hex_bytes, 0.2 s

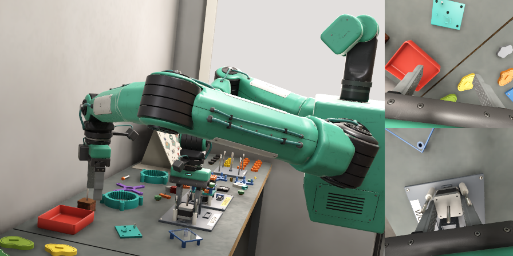R 31 448 1347, 0 100 0, -97 0 25, 41. L -211 366 1171, 0 100 0, 35 0 -94, 90. Base. Camera 493, 2 15 99, 99 -10 0

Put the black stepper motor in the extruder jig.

7EA7F1814800800800B1F8008008008008008002DF800800800
